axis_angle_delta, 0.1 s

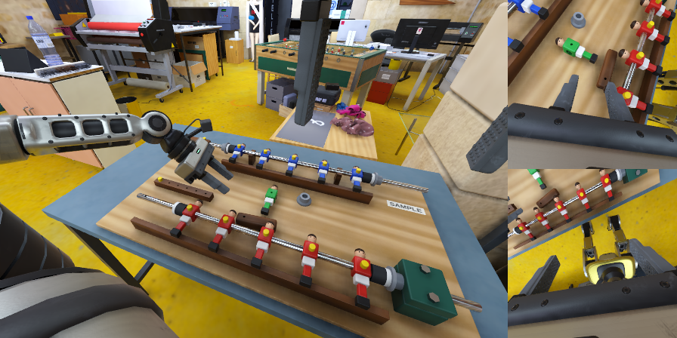R 277 37 417, 0 0 -100, 0 -100 0, 110. L 391 311 135, 31 -63 -71, -89 -45 0, 43. Base. Head 33 39. Camera 112 46 484, 65 42 -63, 54 -84 0

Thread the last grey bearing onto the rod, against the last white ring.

right position: 0.0 0.0 0.0
left position: 3.7 -4.0 -0.1; rotation: -0.06 -0.04 1.00 6.5
base: 0.0 0.0 0.0
head: 0.0 -0.1
